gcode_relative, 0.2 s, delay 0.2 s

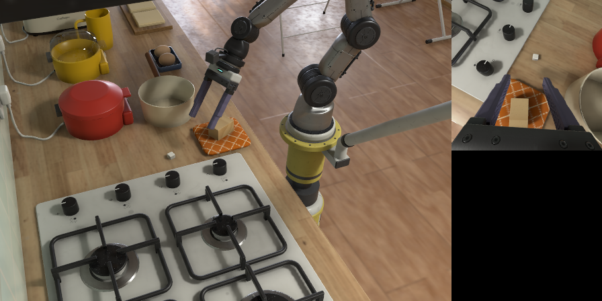R 325 3 91, 55 23 -80, 39 -92 0, 58. Camera 644 949 849, -28 -70 -66, -93 37 1

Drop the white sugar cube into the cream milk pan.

G91 G1 X29.4 Y3.9 Z-20.1 A0.7 B-1.8 C-1.5 S33.2
